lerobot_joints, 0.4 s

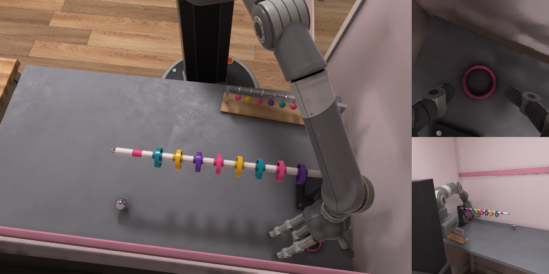R joints -9 81 5 36 -27 57 89, 875 130 856, 26 -2 -97, 2 -100 2, 67, tips 0 -47 176, 30 123 159, 0 44 178, -30 123 159. Torso joints 858. Base. Camera 881 -191 1784, -37 7 -92, 20 98 0
{"j1.pos": -8.6, "j2.pos": 80.8, "j3.pos": 5.3, "j4.pos": 36.5, "j5.pos": -26.6, "j6.pos": 56.7, "j7.pos": 88.9, "grip.pos": 44, "thumb_x.pos": 0.0, "thumb_y.pos": -46.6, "thumb_z.pos": 175.7, "index_x.pos": 30.3, "index_y.pos": 122.7, "index_z.pos": 158.8, "middle_x.pos": 0.0, "middle_y.pos": 44.0, "middle_z.pos": 178.2, "ring_x.pos": -30.3, "ring_y.pos": 122.9, "ring_z.pos": 158.7, "t1.pos": 857.9, "forward.pos": 0.0, "left.pos": 0.0, "turn_left.pos": 0.0}

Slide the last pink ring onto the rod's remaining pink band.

{"j1.pos": -9.0, "j2.pos": 89.1, "j3.pos": 4.9, "j4.pos": 24.3, "j5.pos": -26.9, "j6.pos": 61.1, "j7.pos": 86.0, "grip.pos": 44, "thumb_x.pos": 0.0, "thumb_y.pos": -46.5, "thumb_z.pos": 175.8, "index_x.pos": 30.3, "index_y.pos": 125.2, "index_z.pos": 156.4, "middle_x.pos": 0.0, "middle_y.pos": 44.3, "middle_z.pos": 178.3, "ring_x.pos": -30.3, "ring_y.pos": 125.3, "ring_z.pos": 157.0, "t1.pos": 858.0, "forward.pos": 0.0, "left.pos": 0.0, "turn_left.pos": 0.0}
